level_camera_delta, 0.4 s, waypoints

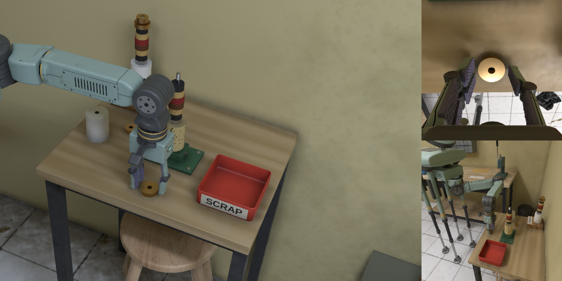R -48 892 906, 0 100 1, 92 0 -38, 51. Camera 920, 7 64 77, 99 -10 0

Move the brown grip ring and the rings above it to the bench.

R507360521500508500497
